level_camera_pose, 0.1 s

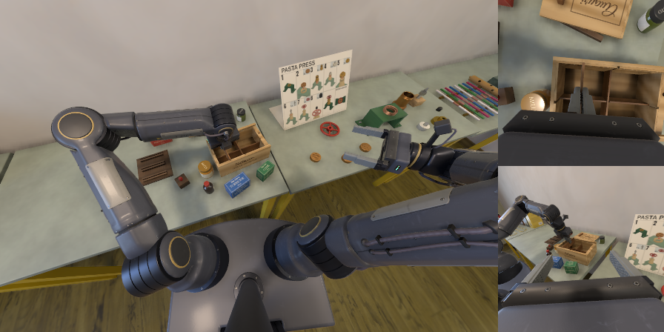R 299 376 300, -84 21 49, 52 6 85, 110. L -108 556 424, -14 94 30, 90 0 44, 3. Base. Camera 650, 0 86 51, 100 0 0
R575594325416521549552506585110 L473639356486594530590500544003 B500500500

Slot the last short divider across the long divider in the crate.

L473644356486594530590500544000
